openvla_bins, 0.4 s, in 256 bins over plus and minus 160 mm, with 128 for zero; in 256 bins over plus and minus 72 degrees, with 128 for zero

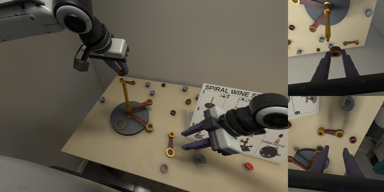R 164 175 405, -43 56 71, -22 70 -68, 43. L -96 -113 446, 13 19 97, -97 -18 17, 33. Base. Head 14 46. Camera 562, 0 -70 -72

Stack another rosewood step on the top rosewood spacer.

128 128 128 128 128 128 85 133 144 113 128 128 128 2 128 128 128 128 128
